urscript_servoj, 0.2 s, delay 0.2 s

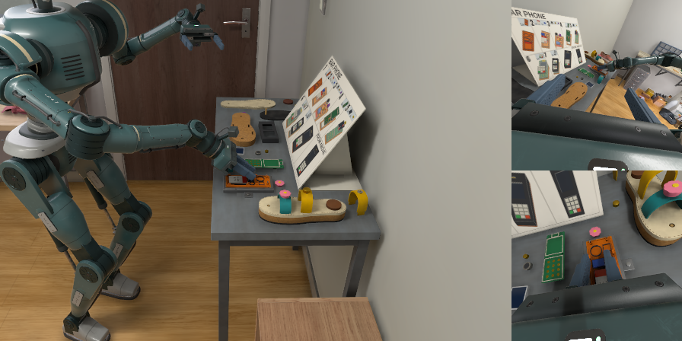R joints 75 21 -98 80 -153 44 71, 644 -24 44, 74 25 -62, 32 -95 0, 26. L joints -30 48 58 118 125 -70 135, 353 384 266, 66 -72 -22, -72 -69 9, 110. Torso joints 414. Base. Camera 908 -1060 749, -20 81 -55, 96 26 5
servoj([1.3020, 0.3627, -1.7117, 1.3919, -2.6668, 0.7657, 1.2452]) # right
rq_move(195) # right
servoj([-0.5304, 0.8369, 1.0056, 2.0613, 2.1760, -1.2233, 2.3510]) # left
rq_move(0) # left
set_torso([0.414])
set_base([0.000, 0.000, 0.0000])

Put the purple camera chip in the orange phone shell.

servoj([1.3314, 0.4948, -1.7028, 1.6233, -2.7174, 0.9165, 1.3451]) # right
servoj([-0.5308, 0.8359, 1.0055, 2.0623, 2.1755, -1.2231, 2.3507]) # left
